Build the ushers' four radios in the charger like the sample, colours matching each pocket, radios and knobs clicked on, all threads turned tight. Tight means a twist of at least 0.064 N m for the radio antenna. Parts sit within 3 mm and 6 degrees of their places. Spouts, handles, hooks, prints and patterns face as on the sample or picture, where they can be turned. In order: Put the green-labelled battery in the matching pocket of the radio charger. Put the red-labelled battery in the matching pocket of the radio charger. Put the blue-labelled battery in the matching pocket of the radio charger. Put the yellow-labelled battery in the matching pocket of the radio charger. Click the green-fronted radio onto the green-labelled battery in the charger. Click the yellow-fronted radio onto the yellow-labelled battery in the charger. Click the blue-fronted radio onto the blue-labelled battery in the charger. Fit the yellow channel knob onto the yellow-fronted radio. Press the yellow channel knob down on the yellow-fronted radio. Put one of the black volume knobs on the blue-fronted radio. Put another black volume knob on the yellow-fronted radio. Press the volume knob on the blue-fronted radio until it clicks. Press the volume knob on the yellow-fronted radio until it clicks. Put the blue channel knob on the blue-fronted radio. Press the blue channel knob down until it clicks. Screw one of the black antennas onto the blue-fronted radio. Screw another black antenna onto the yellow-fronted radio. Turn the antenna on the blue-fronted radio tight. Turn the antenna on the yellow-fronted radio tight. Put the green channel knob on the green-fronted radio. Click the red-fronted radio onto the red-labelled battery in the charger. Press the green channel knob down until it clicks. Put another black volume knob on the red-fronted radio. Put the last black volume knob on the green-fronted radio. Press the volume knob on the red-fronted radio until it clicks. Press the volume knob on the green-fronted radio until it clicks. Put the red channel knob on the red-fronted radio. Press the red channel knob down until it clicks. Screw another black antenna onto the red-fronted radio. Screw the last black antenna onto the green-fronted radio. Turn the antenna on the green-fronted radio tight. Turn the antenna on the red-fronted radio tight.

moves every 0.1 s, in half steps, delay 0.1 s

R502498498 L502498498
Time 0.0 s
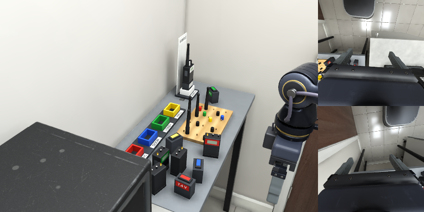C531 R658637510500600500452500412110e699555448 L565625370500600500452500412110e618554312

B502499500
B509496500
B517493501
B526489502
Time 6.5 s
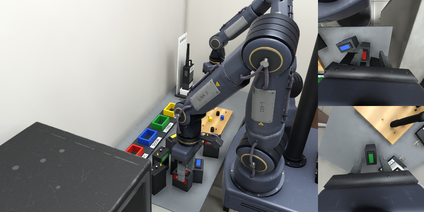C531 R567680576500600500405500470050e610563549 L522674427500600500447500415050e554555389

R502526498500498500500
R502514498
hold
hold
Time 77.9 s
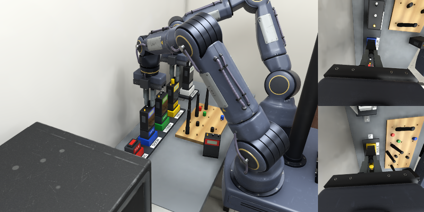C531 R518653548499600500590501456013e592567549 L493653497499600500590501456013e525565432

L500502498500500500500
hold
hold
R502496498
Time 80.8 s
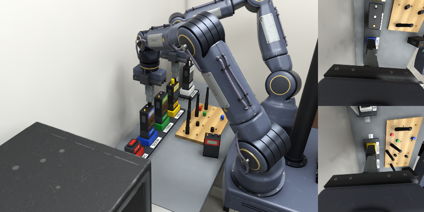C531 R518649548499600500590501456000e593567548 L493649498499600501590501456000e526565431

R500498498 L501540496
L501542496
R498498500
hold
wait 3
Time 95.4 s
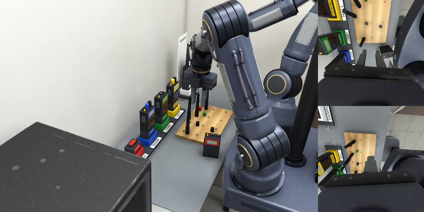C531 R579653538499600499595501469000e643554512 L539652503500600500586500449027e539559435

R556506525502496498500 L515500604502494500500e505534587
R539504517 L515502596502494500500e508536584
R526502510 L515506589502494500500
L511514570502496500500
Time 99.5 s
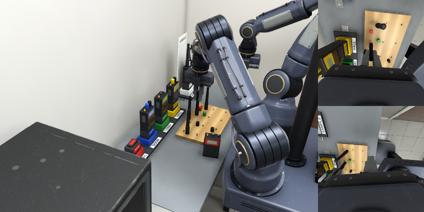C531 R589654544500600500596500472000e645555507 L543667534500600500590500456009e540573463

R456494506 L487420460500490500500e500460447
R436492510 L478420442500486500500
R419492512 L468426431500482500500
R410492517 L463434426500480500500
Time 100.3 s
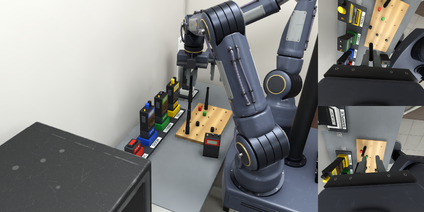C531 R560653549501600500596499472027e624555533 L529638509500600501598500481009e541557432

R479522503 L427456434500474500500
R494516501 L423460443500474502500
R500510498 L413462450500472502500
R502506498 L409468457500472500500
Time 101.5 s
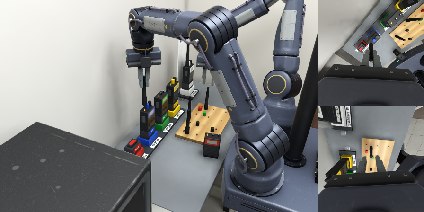C531 R555658550500600500596500472027e620556537 L489629488500600500597500523009e532559424

hold
L502500498
hold
hold
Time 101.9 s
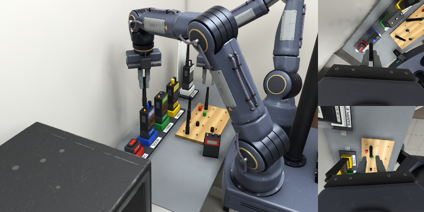C531 R555658550500600500596500472027e620556537 L489630488500600500597500523009e532559424

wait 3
L502498498
hold
hold
R500508498
R502520498
R502534498
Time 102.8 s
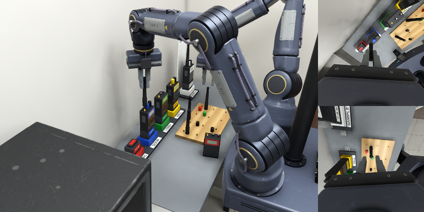C531 R555660550500600500596500472027e619557538 L489630488500600500597500523009e532559424

R502542498
R500540498
R500534498
R503524497
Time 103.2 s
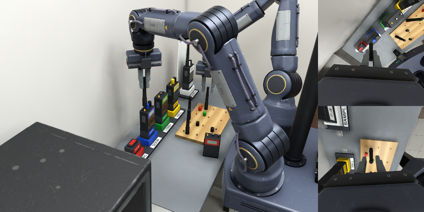C531 R555669550500600500596500472027e614559542 L489630488500600500597500523009e532559424

R503516497
hold
hold
hold
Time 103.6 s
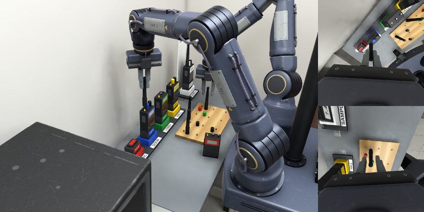C531 R555671549500600500596500472027e613559543 L489630488500600500597500523009e532559424

R500498498500500502473
hold
hold
hold
hold
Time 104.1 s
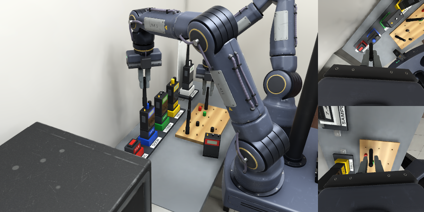C531 R555671549500600500596500472010e613559542 L489630488500600500597500523009e532559424

hold
R502492498
R500480498
R496460499500496500500
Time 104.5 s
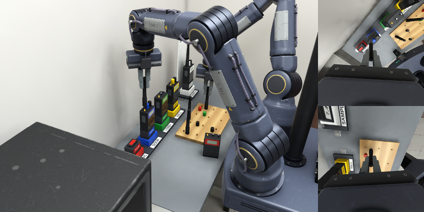C531 R555669549499600500596501472010e614559542 L489630488500600500597500523009e532559424

R489436495500492498500
R475420492500486500500
R458412488500478500500
R446412486500472500500
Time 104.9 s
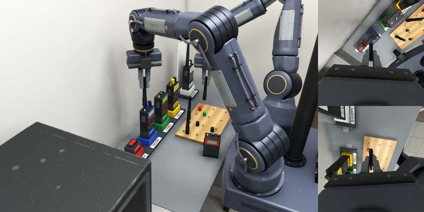C531 R550653548500600500598500482010e618557538 L489630488500600500597500523009e532559424

R437414482500468500500
R431416480500466500500
R428422482500464500500
R428430482500464500500
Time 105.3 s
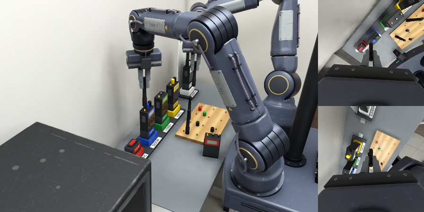C531 R535635544500600500600500507010e611558540 L489630488500600500597500523009e532559424

R428434482500462500500
R431446480500464500500
R435462481500466500500
R448488486500472500500
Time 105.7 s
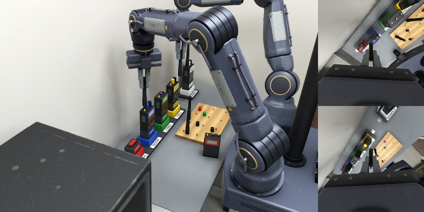C531 R520624540501600500594499534010e598562543 L489630488500600500597500523009e533559424

R463516490500480502500
R479530493502488502500
R493528496
R498518498
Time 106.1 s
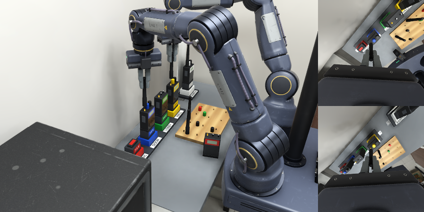C531 R514628539500600500590500544010e592564544 L489630488500600500597500523009e533559424

R502510498e496508509
hold
hold
hold
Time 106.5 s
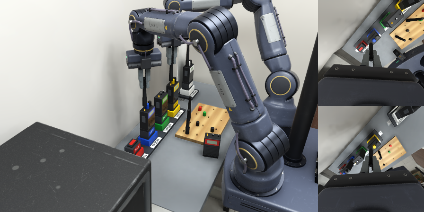C531 R514630539500600500590500544010e592565545 L489630488500600500597500523009e533559424

hold
hold
R502498500
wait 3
R502508498 L500508500
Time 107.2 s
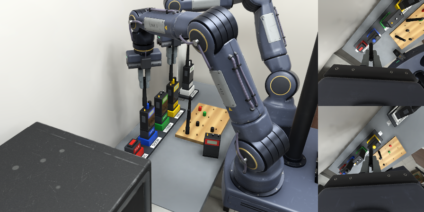C531 R514630539500600500590500543010e592565545 L489630488500600500597500523009e533559424

R503516497 L500516500
R502516498 L500516498
R502512498 L500512498
R502510498 L500510498
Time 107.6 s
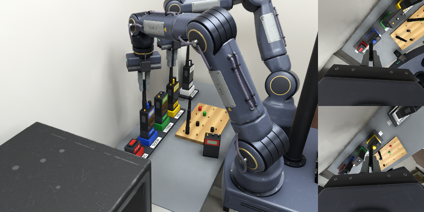C531 R514633539500600500590500544010e592565546 L488633488500600500597500523009e532560424

R500510498 L502510498
L502506498
hold
R502502498
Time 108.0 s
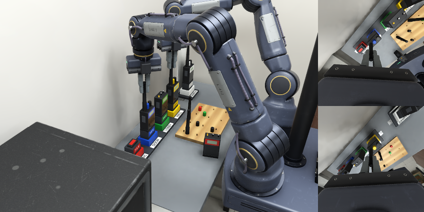C531 R514634539500600500590500544010e592565546 L488634488500600500597500523010e532560424

hold
R502502498500508500500 L500502498500506502500
R502502498500544500500 L500502498500542502500
R502502498500582500500 L500502498500582500500
R502502498500602500500 L500502500500600500500
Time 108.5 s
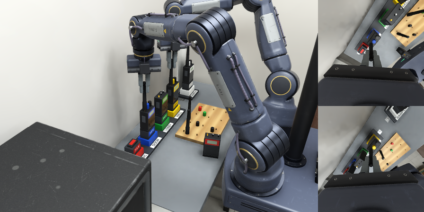C531 R514634539500600500599500513010e592565544 L488634488500600500600500492010e531560424

R502502498500606500500 L500502498500602500500
R502502498500606500500 L500502498500602502500
R502502498500608500500 L500502498500604502500
R502502498498608500500 L500502498500604500500e478512487
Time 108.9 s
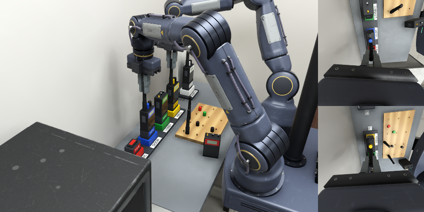C531 R514634539499600500579501439010e592562541 L488634488500600500567500426010e528562421

R502502498498606500500 L500502498500604500500
R502502498500606498500 L500502498500604500500
R502502498500608500500 L500502498500604502500
R502502498498606500500 L500502498500602502500
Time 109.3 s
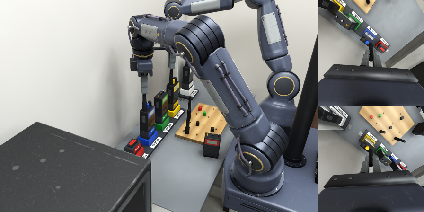C531 R514634539499600500513500401010e591561537 L488634488500600500497500400010e524564419

R502502498498606500500 L500502498500604500500
R502502498500608500500 L500502498500606500500
R502502498500606500500 L500502498500604502500e478514489
R502502498498606500500 L500502498500604502500
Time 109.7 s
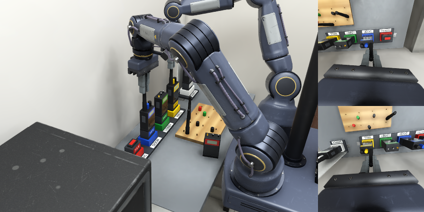C531 R514634539499600500439500421010e591559534 L488634488500600500428500430010e520566417

R502502498498608500500 L500502498500604500500
R503502497500608500500 L500502498500604500500
R503502497500606500500 L500502498500604502500
R502502498498604500500 L500502498500602502500
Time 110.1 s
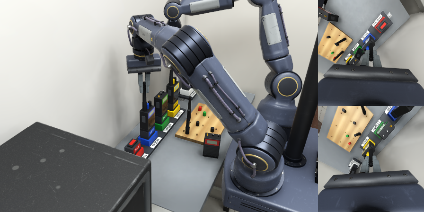C531 R514634539499600500401499488010e590558530 L488635488500600500400500500010e517569415

R502502498498606500500 L500502498500604502500e477520491
R501502496500606500500 L500502498500604500500
R501502496500608500500 L500502498500604500500
R502502498498606500500 L500502498500602500500
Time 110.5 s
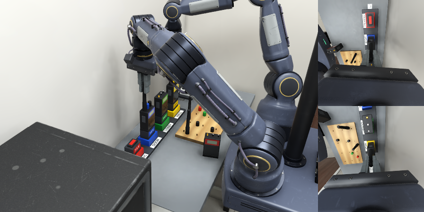C531 R514634539500600500422500563010e589557526 L488635488500600500428500570010e512573414

R502502498498606500500 L500502498500602502500
R503502497500606500500 L500502498500604500500
R503502497500598500500 L500502498500596500500e479522495
R500502498500560500500 L500502498500560500500
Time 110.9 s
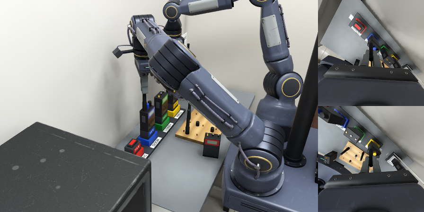C531 R514634539500600500488500599010e588556522 L488635488500600500495500600010e509576413

R500502498500522500500
hold
hold
R502502498500500500512 L500502498500500500512
hold
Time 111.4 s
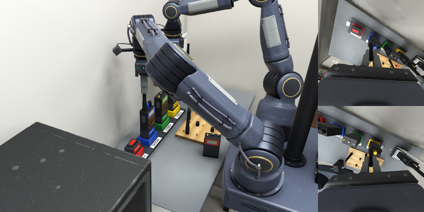C531 R514634539500600500498500600010e588556521 L488635488500600500505500600010e508577412

hold
hold
R502498498500492500500 L500498498502494500500
R502498498500456500500 L502496498502456502500
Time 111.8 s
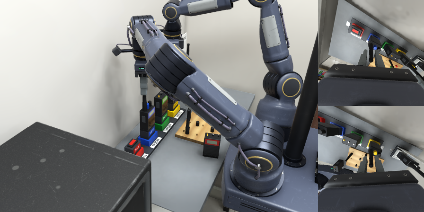C531 R514635539500600500497500600022e588556521 L488635488500600500504500600022e508577412

R502496498500418500500 L502496498500416500500
R502498498500398500500 L504496501500398500500
R502498500500394500500e504506528 L502498500500396500500e514486509
R502498500500394500500 L502498498500394500500
